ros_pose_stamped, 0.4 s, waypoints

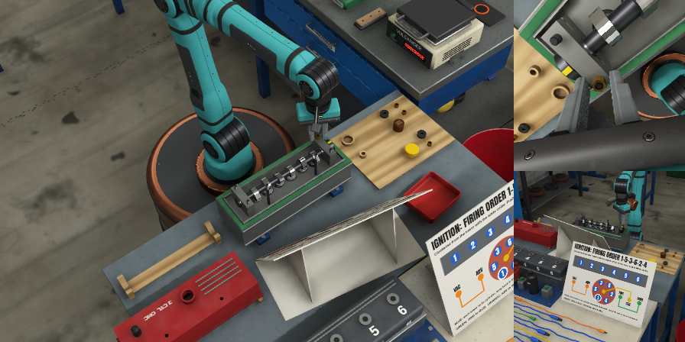R 491 57 165, 0 0 -100, -52 -85 0, 23. Camera 1324 -681 1553, -49 31 -81, 61 79 -7
pose: {position: {x: 0.4910, y: 0.0572, z: 0.1649}, orientation: {x: -0.963, y: 0.270, z: -0.001, w: 0.002}}
gripper: {position: 0.0230}

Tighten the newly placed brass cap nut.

pose: {position: {x: 0.4914, y: 0.0574, z: 0.1641}, orientation: {x: -0.981, y: 0.192, z: 0.001, w: -0.002}}
gripper: {position: 0.0000}
